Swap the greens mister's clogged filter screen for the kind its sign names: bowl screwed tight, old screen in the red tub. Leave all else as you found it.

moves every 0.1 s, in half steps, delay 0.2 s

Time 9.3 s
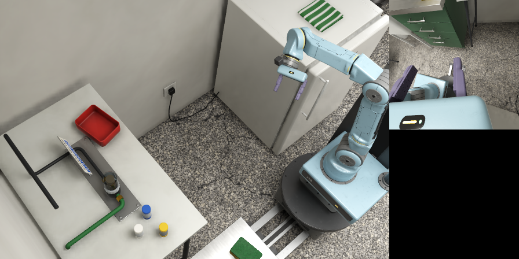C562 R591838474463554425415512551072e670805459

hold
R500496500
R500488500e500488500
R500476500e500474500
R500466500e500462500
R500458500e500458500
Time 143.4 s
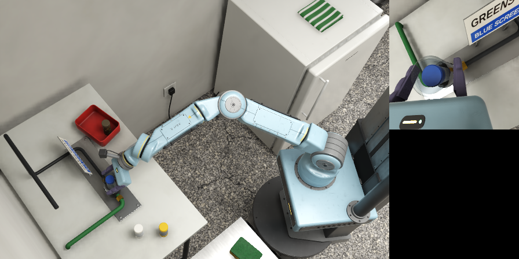C562 R435872404427562471462499593067e543837456

R495502484500450500500e479568463
R499502481500454500500
R502502483499464502460
R503500490499478502460
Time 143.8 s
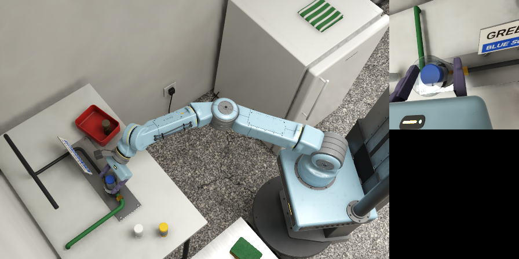C562 R433872402440562450436499577067e540850453

R501500494500492500460
R500500496500498500460
R502500496502500501490
R502500496502500501490
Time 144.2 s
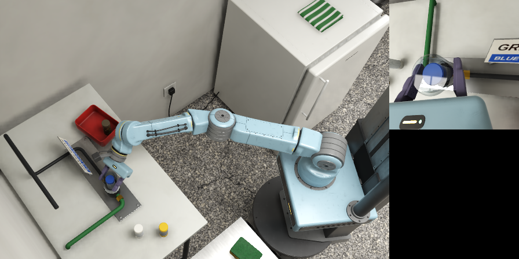C562 R434872400449561440423500564055e539853446

R499500497500502500490
R500500500502510501500
R501500503502522501500
R502500505503534499500
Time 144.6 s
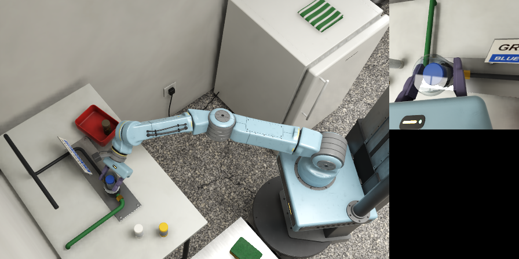C562 R434872400449561440424499565054e539853448

R502500508503544499500
R504500509503548499500
R504500509503548499500
R505502507503548499500e514408483
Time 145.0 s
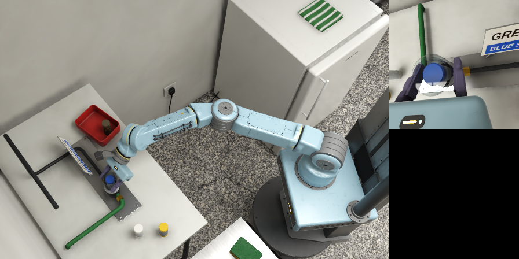C562 R434872401437561453440499580054e541849455

R506502506503546499500e513400459
R506502506503544499500e512404440
R506502506503546499500e509418425
R508502507504548497500e506438421
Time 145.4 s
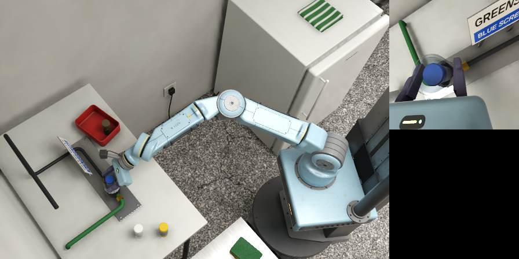C562 R436873404423561479474500597054e545826451

R510502507504552497500e503460424
R511500506503556499500e496480427
R511500504503558499500
R511500504503558499500
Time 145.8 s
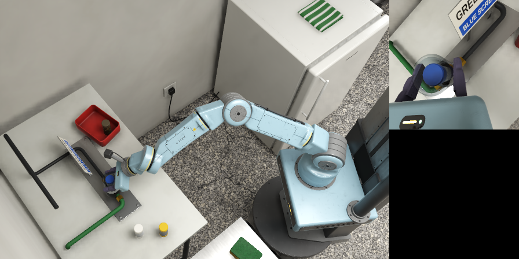C562 R438873406421561507509500600054e546817436

R512500502503558499500
R512500502503558499500
R512500500503558499500
R513500498503558499500
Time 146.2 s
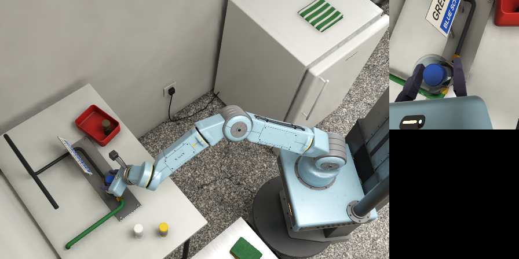C562 R441873407429562535544500590054e545817425

R511500497503554499500
R507500495503544499500
R505500496504532500500
R501500498
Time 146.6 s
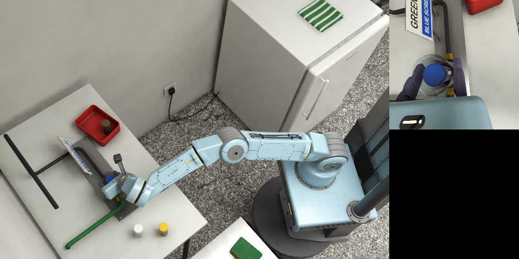C562 R444873406449563559576500565054e542828410

hold
hold
R497500501503502499513
R499498502503500499500
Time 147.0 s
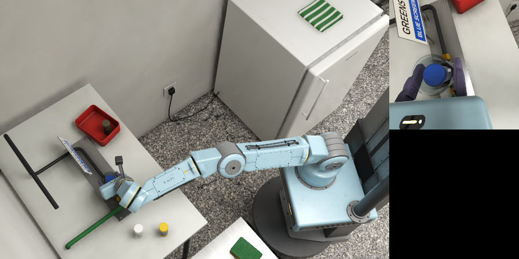C562 R445873406458562566584500554054e541836403

R496498503503488499500
R494498506502476501500
R491498509502462501500
R488498509502450501500
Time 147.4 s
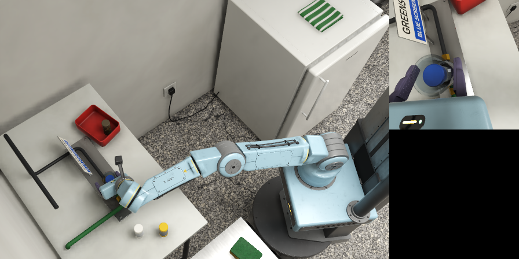C562 R445873406457562565583499556067e542834405

R486500508500444500500e516442579
R484500505498444499500e513460580
R483500502498444499500
R482500499499444502500
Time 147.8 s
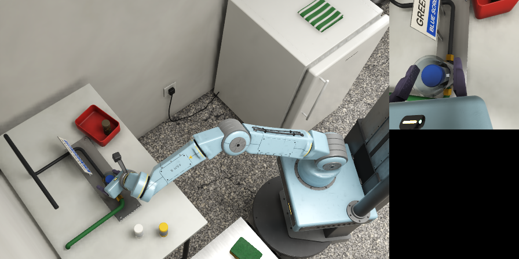C562 R442873408435562544555498584067e545818423

R480500498499444502500
R481500497498444499500
R485500494498446499500
R486500492500448500500e499536570
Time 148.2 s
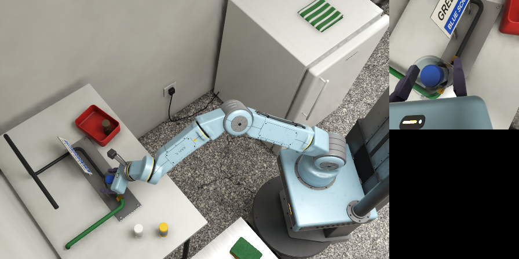C562 R439873407423562518522499598067e546816433

R487502491500450500500e492560573
R488502493497454501500e490574569
R488500493497456501500e487584557
R489500492500456500500e486590538
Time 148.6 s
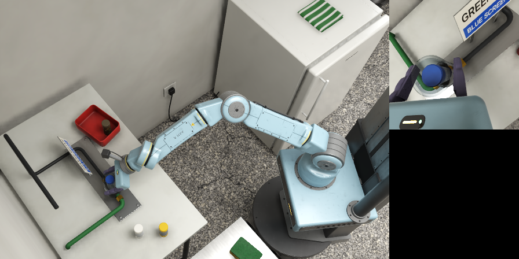C562 R436873405423562488483498599067e546823447

R491500491500456500500e484598521
R493500487500452500500e483594498
R495502484500448500500e479574468
R499502481499452502500
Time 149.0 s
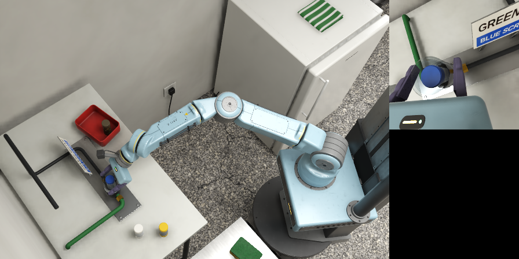C562 R434872403431562463453499588067e543842456

R501500482499462502460
R501500489499476502460
R502500492500490500460
R502500501500506500460
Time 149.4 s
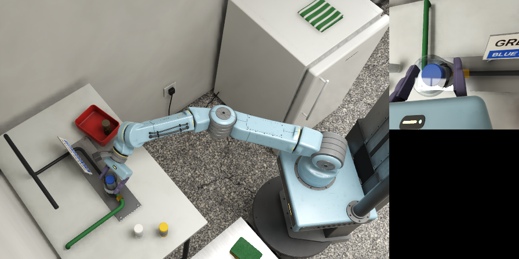C562 R433873400447562442426499567064e539853448

R503500504500520500490
R502500508503532499490
R503500511503542499490
R505502512503548499500
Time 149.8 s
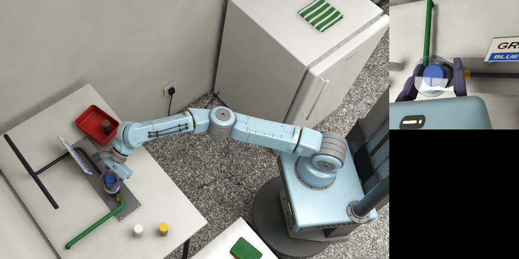C562 R434872400445561443428499569053e539853449

R506502510503546499500
R507502508503546499500e515412490
R508502507503544499500e514402466
R510502507502544496500e512408449
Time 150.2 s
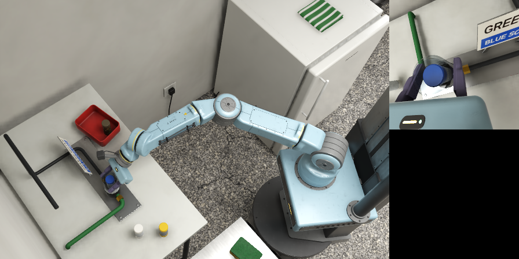C562 R434873402430561463453499588053e543842457

R510502507502544496500e508428443
R511502508502548496500e503448440
R512502507502552496500e499466438
R513502505504554497500e498480437
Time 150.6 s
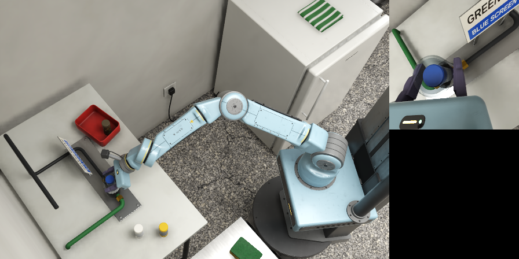C562 R436873405421561491489500599053e546822445

R513502505504556497500
R514502503504556497500
R515502501504556497500
R515500501504558497500
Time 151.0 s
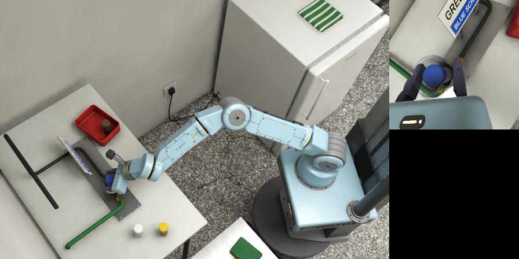C562 R439873406424561522528500596053e545819432

R514500499504556497500
R515500497504556497500
R514500496504556497500
R512500495504546497500
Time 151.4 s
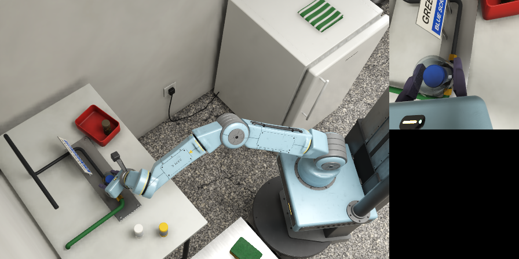C562 R442873407437562547560500580053e543822420

R507500495504534497500
R505500496504518497500
hold
hold
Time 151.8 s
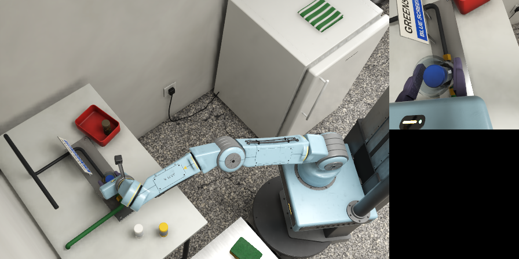C562 R445873406456562565583500556053e541835405

R501500498504500497514
R501500498504498497500
R499500502503488499500
R495500504503476499500
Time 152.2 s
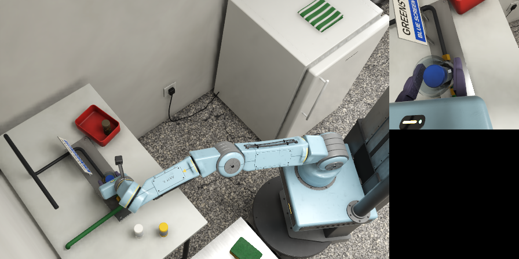C562 R445873406458562566585500553056e541837404

R493500508501462498500
R491498509500450500500e511436584
R486498508500446500500e516448584
R482500504498444499500e514464576
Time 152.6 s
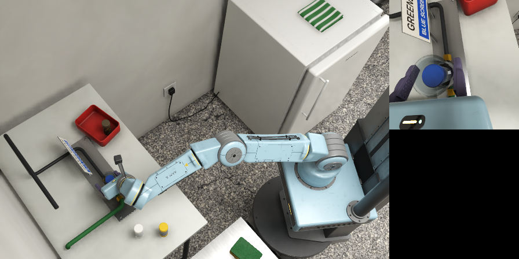C562 R444873407448562559574499567067e542827412

R482500499498444499500e513474573
R482500499498444499500e513486573
R481500497500444500500e510498569
R482500495500444500500
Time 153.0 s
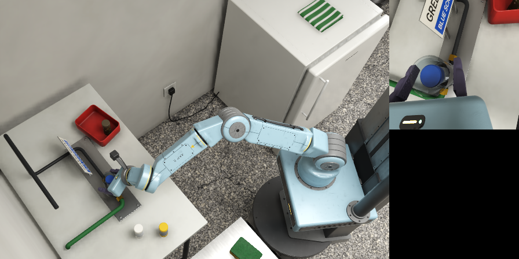C562 R441873408429562533541499591067e545819429

R484500496497446501500
R486502492497448501500
R488500493500452500500e496544557
R487500491500456500500e492566557
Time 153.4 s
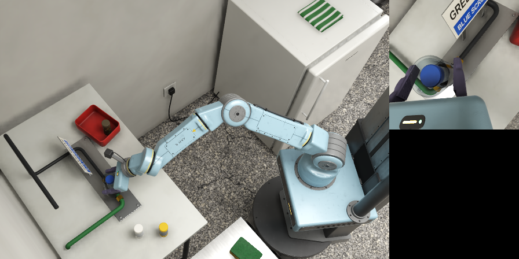C562 R437873406422562502501499600067e546820443

R488500493498458499500e488582551
R490502490500456500500e489590537
R492500489499456502500e485590519
R493500487500454500500e484584496
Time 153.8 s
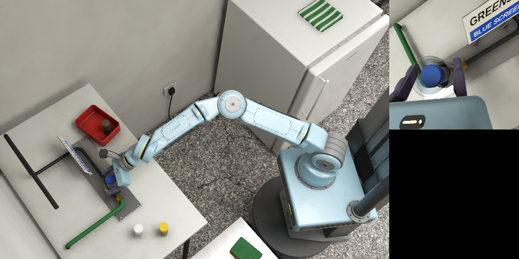C562 R435873404426562476468499595067e544833454

R494500485500450500500e483572473
R497502480499452502500e477554454
R500502484499460502500e485528448
R502502488500472500460
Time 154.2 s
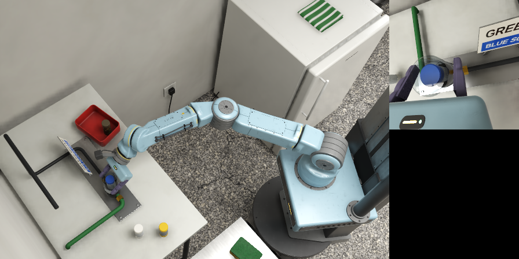C562 R433873402438562452438499579067e541850454

R504500493500488500460
R501500498502504501460
R502500501502516501460
R502500505502530501490
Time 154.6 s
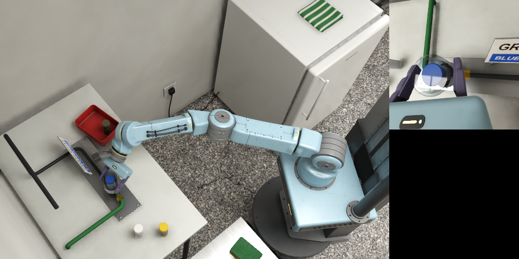C562 R434873400449562440423500564060e538854446

R502500508502542501490
R504500509502548501490
R504500509503546499500e518426517
R505500507503546499500e515404490
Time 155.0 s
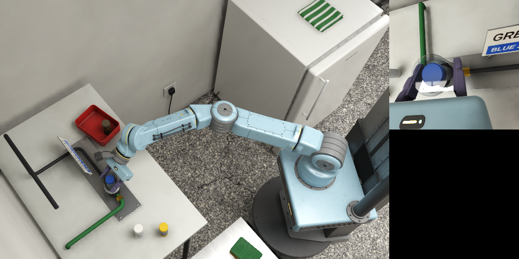C562 R434873401438561451438499578054e541851455

R506500506503544499500e514396466
R506502506503546499500e513400443
R508500507503546499500e509416432
R508500507503548499500e506438430
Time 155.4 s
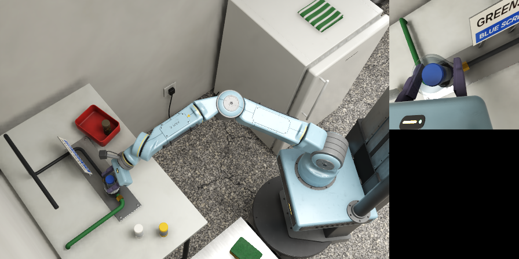C562 R436873404424561477471500596054e545828451

R510500507503550499500
R509500505503544499500
R507500504503538499500
R506498501503534499500
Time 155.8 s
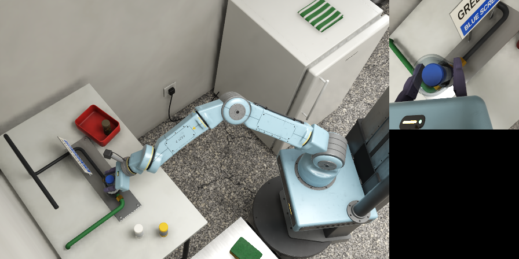C562 R438873406421561504505500600054e546818439

R506498501503534499500
R506498501503532499500
R506498501503532499500
R506498501503532499500
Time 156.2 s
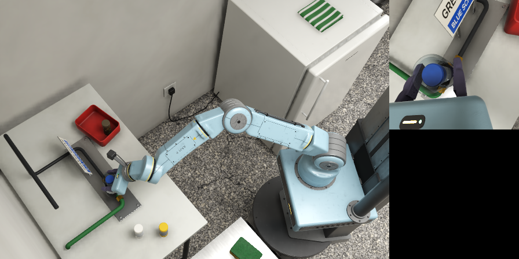C562 R439873406424561520526500597054e546817433

R507498499503534499500
R507498499503534499500
R507498499503532499500
R507498499503530499500
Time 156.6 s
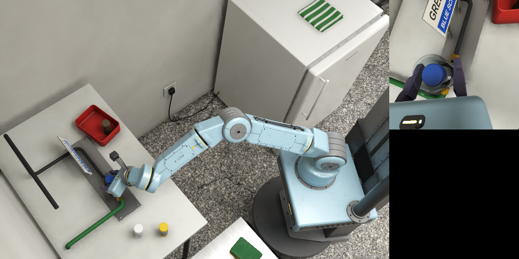C562 R441873407430562536546500589054e545818425

R508498498503526499500
R506498497503516499500
hold
hold
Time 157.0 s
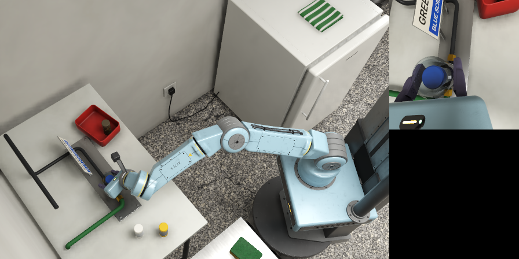C562 R442873407438562548561500579054e544822418

R503498495503504499518
hold
hold
hold
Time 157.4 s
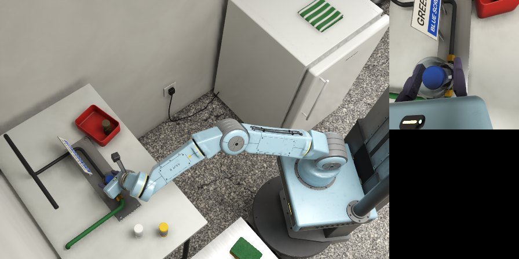C562 R442873407439562550563499578054e543822417

R502498496500500500500
R502488501500492500500
R503474506500480500500
R503452506499466502500e522448555
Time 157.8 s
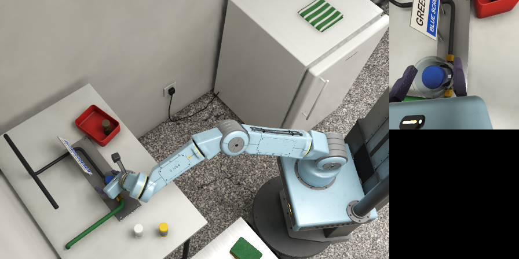C562 R442873407440562551564499577072e543823417

R505434503499458502500e532440567
R526428503500456500500e545426572
R553430508500460500500e559414575
R569438515500464500500
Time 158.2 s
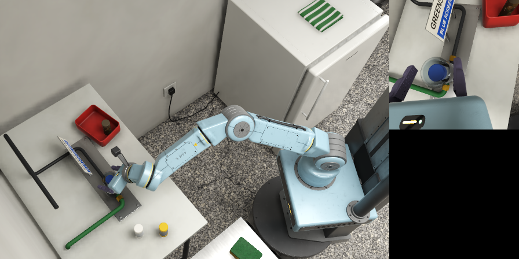C562 R443864408430561536545499590072e548812427

R572448514498468499500
R560462512498476499500
R539474508500484500500
R517490502
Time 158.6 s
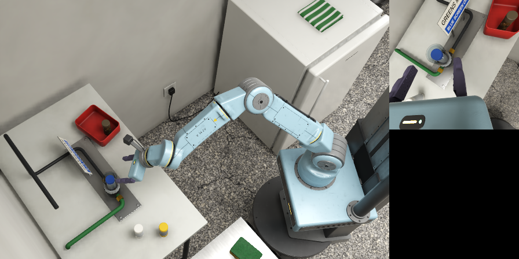C562 R456850410422561515518499598072e562794442

hold
hold
hold
R502500501
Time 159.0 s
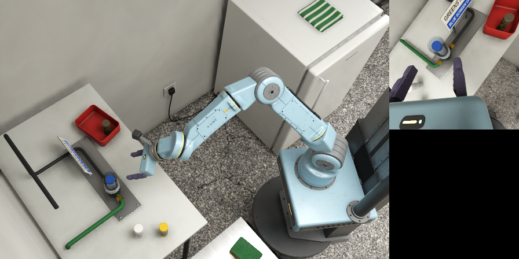C562 R462847411422561509511499599072e567790446

hold
hold
hold
hold
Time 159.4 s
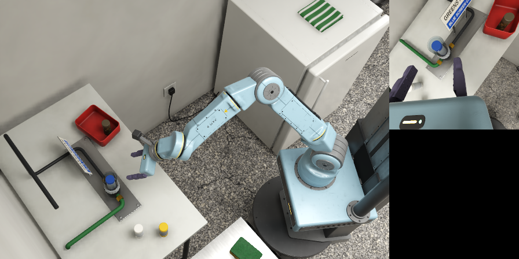C562 R462847411422561510511499599072e567790446

hold
hold
hold
hold
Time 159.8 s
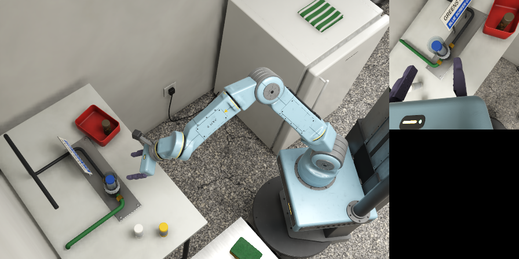C562 R462847411422561510511499599072e567790446

done
